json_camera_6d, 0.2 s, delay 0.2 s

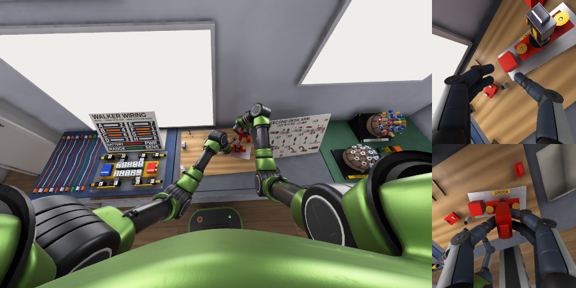R 163 -65 919, 5 48 88, 97 19 -16, 15, tips 0 -16 144, 12 16 146, -12 16 146. L 57 5 949, 4 -10 99, 56 83 6, 34, tips 0 26 145, 12 -25 146, -12 -25 146. Base. Camera 1703, 0 -49 -87
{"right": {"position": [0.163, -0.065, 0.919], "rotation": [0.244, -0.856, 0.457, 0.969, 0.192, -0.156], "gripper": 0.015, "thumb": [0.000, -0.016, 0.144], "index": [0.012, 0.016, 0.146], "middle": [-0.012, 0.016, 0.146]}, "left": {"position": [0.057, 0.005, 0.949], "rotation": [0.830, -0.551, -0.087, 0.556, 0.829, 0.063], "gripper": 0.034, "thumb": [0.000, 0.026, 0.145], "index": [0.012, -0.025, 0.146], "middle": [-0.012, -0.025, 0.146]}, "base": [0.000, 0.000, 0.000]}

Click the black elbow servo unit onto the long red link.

{"right": {"position": [0.154, -0.044, 0.914], "rotation": [0.232, -0.846, 0.481, 0.971, 0.169, -0.170], "gripper": 0.000, "thumb": [0.000, 0.011, 0.131], "index": [0.012, -0.011, 0.131], "middle": [-0.012, -0.011, 0.131]}, "left": {"position": [-0.047, 0.007, 0.973], "rotation": [0.988, 0.136, -0.067, -0.120, 0.973, 0.198], "gripper": 0.033, "thumb": [0.000, 0.026, 0.145], "index": [0.012, -0.024, 0.146], "middle": [-0.012, -0.025, 0.146]}, "base": [0.000, 0.000, 0.000]}
